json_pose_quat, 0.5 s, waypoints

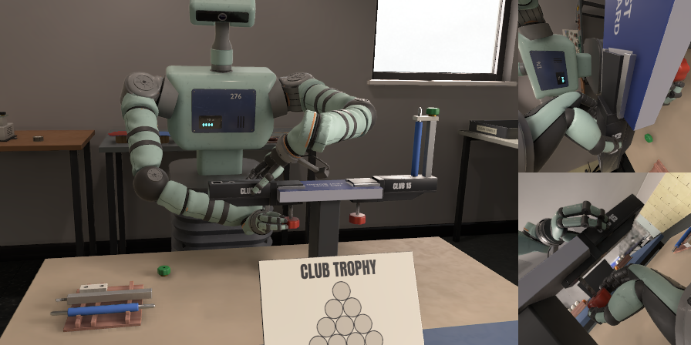R 494 104 134, 72 68 15, 66 -74 15, 33, tips 13 17 104, 18 64 105, 3 62 105. L 495 19 221, 0 -67 -75, 100 -1 0, 34, tips 12 -13 105, 17 -59 105, 3 -59 105. Base. Camera 1562 -181 498, -96 19 -22, 19 98 2
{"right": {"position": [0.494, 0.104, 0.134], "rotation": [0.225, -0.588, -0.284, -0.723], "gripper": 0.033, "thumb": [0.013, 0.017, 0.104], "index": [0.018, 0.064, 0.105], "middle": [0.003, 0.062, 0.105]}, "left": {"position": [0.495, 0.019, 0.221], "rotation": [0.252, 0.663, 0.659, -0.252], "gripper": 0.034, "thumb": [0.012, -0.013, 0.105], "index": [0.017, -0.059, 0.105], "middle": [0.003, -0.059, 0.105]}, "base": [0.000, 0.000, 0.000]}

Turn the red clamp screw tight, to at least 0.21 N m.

{"right": {"position": [0.498, 0.103, 0.134], "rotation": [0.537, -0.385, -0.527, -0.535], "gripper": 0.018, "thumb": [0.014, 0.030, 0.102], "index": [0.018, 0.054, 0.104], "middle": [0.003, 0.056, 0.104]}, "left": {"position": [0.494, 0.020, 0.222], "rotation": [0.251, 0.664, 0.658, -0.252], "gripper": 0.019, "thumb": [0.014, -0.048, 0.094], "index": [0.017, -0.037, 0.097], "middle": [0.004, -0.046, 0.100]}}
